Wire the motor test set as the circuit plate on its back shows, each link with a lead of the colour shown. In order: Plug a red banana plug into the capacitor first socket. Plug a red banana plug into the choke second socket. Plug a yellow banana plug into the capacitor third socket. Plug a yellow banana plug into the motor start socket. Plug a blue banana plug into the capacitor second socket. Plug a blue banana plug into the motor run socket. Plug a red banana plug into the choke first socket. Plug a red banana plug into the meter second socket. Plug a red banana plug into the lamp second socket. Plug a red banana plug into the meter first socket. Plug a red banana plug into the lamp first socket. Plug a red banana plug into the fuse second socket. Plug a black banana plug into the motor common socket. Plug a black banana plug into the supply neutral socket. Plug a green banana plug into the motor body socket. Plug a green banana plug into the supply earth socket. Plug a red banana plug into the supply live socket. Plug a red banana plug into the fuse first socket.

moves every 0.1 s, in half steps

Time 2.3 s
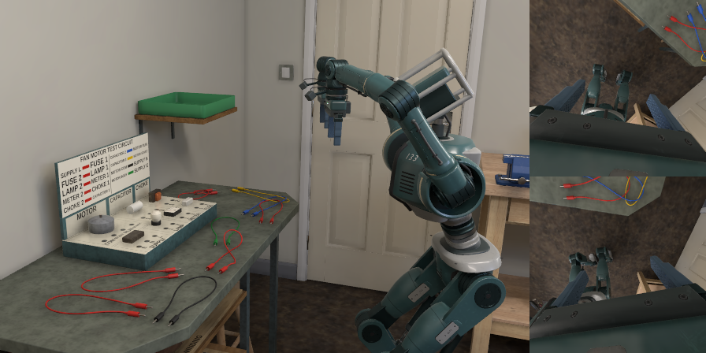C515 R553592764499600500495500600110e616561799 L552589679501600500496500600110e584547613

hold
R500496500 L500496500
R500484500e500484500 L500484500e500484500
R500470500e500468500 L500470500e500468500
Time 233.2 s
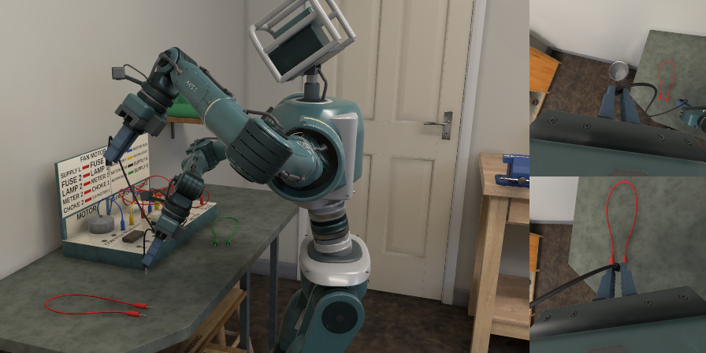C515 R426643569452585478495522597011e452596657 L423565513442580484518532593011e496547464

R485446579511500504500 L473594490522502505500
R487446579511500506500e499458560 L475598499521502503500
R485450581511500506500e503458561 L475600510521502503500
R486450583511500506500e508460564 L478600519519502504500
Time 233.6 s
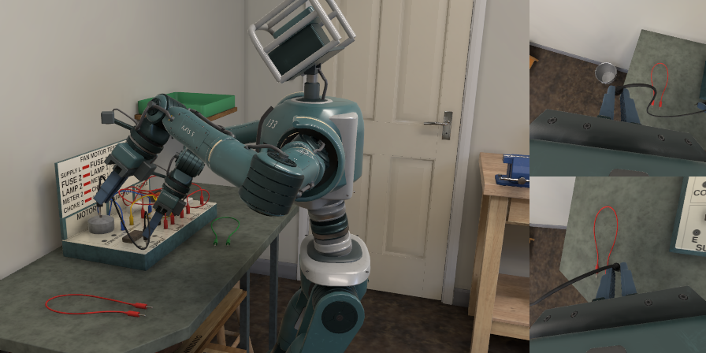C515 R422631589448584485494513599011e452588670 L417588513439579498519516597011e501560460

R486456583511500506500e512462565 L479598525517502502500
R484458585511498506500 L482598529517502502500
R484462583511498506500 L482594531517500502500
R485464581511500506500 L484588530515500503500
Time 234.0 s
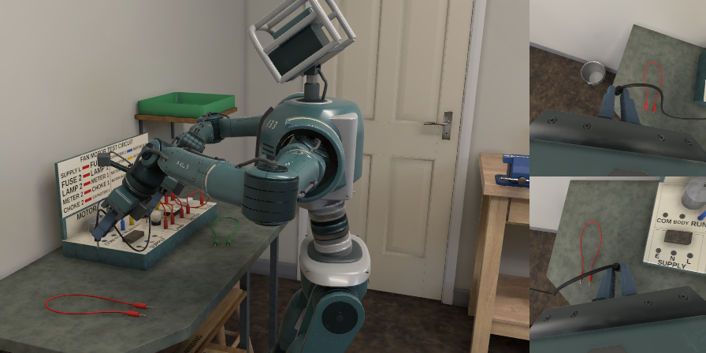C515 R419622606444583491492505600011e456581684 L413608519437578508519505598011e500564460

R488472568509500504500 L487572525511502502500
R492482549507500503500 L491550516508502500500
R495490526 L496528509
R498494511502500502500 L497512503502500502500
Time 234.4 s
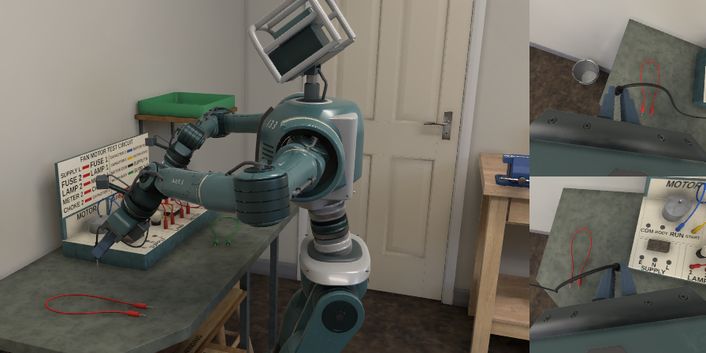C515 R418618615443582495492500600011e460578692 L412618522437577513520500598011e497565460

hold
hold
R500502498
B501499495
B505497482
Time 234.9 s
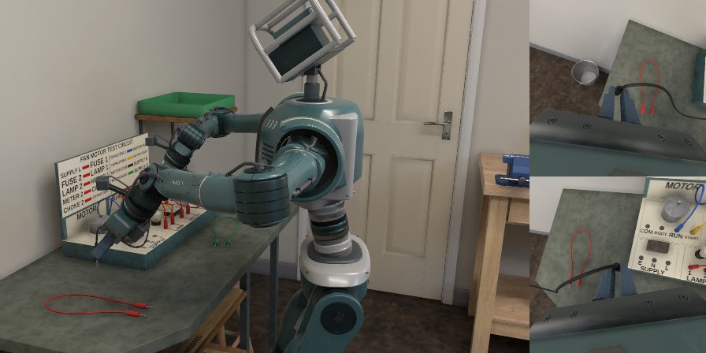C515 R418618616443582496492500600011e460578693 L411618522437576513520500598011e497565461

B509494463
B513491448
B515490439
B515490439
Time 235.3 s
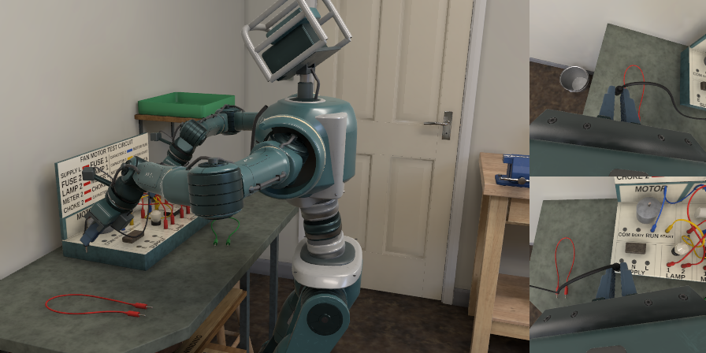C515 R418618635443582503506500600011e470578705 L398618543439576522533500594011e474565471

B513492448
B510494461
B505497481
hold
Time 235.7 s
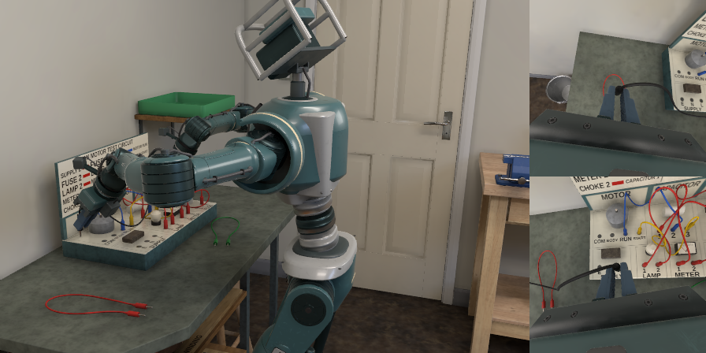C515 R419619652443582510517500598011e480578715 L389618563442577528544500590011e456565481

R502498498
hold
hold
L500500502
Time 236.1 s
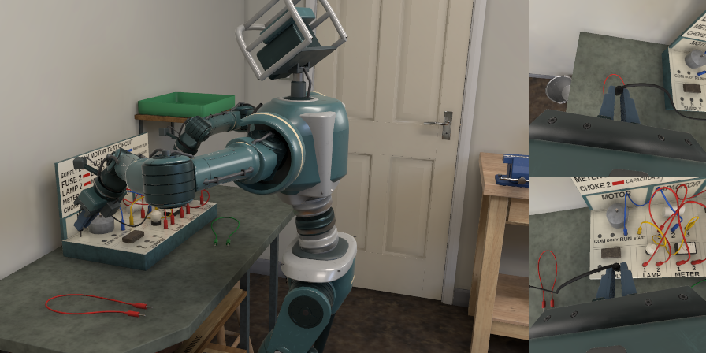C515 R419618651443582510517500599011e480578715 L390618562442576528544500590011e457565481

hold
hold
hold
R493500495500504500500 L495500513
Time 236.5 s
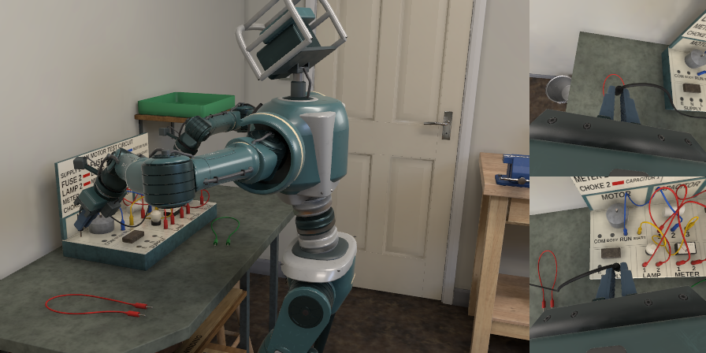C515 R419618651443582510517500599011e480578715 L390618562442576528544500590011e457565481

R483500487500508500500 L486500530
R471506480500514500500 L471498555
R464512475500520500500 L462498578
R463522473500520500500 L457498593500502500500
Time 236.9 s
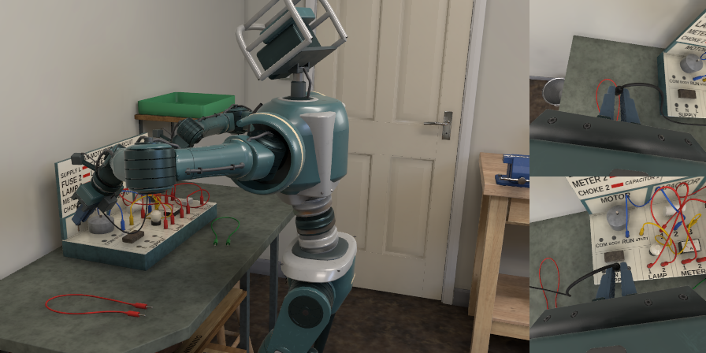C515 R414620647445582515527500596011e473579708 L385618573442577528544500590011e445560490

R468532476500518500500 L454498598e421468587
R480544482500514500500 L453498601e427474596
R491554486500512500500 L454500598e437482596
R500562490500508502500 L459504593500502500500
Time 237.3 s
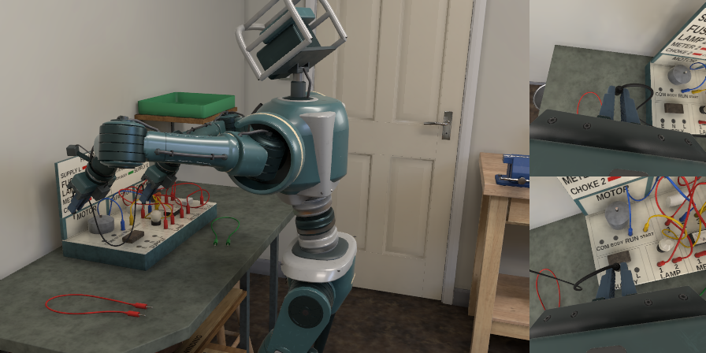C515 R409628643447582522538500593011e468584700 L375618594442577528544500590011e430555510

R505566493500506502500 L465510583
R505562497e503526493 L476524567
R505556497 L485536551
R506546499 L495548534
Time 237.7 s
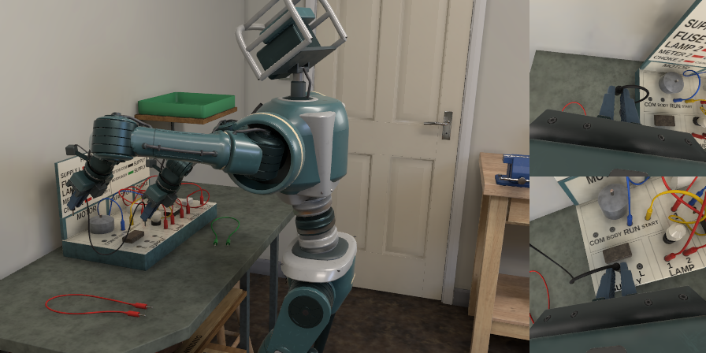C515 R410641642447582523540500591011e468590698 L370623609443577529545500589011e423557525

R504534499 L504552520
R502522500 L508544508e494516511
R500514500 L506530501
L504514499
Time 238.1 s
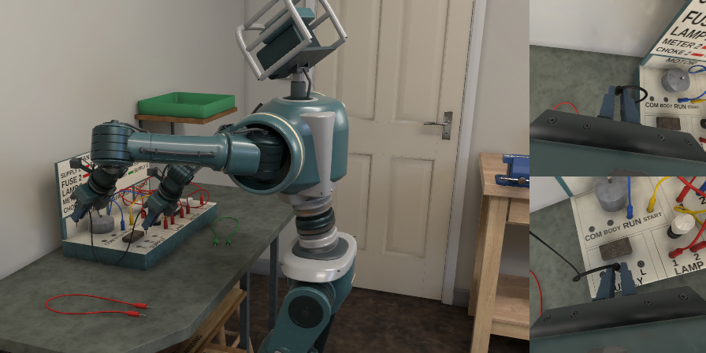C515 R410647642447582523540500592011e469593698 L370632611442576529545500589011e421561528

hold
hold
hold
hold
